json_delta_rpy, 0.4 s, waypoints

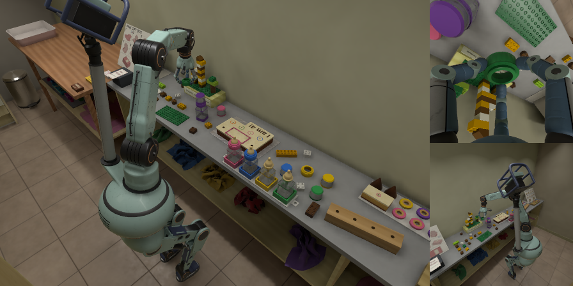R 413 289 218, 3 16 -99, -28 95 15, 45, tips 0 -31 146, 28 15 146, -25 14 145. Base. Camera -333 -879 1001, 46 59 -67, 76 -65 -5

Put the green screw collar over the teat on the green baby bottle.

{"arm": {"position": {"x": 0.0, "y": 0.6, "z": -0.1}, "grip": 0.22, "thumb": {"thumb_x": 1.0, "thumb_y": 10.9, "thumb_z": -3.8}, "index": {"index_x": -10.3, "index_y": -9.1, "index_z": -4.0}, "middle": {"middle_x": 6.1, "middle_y": -5.1, "middle_z": -2.8}}, "base": {"forward": 3.6, "left": -63.6, "turn_left": 0.0}}
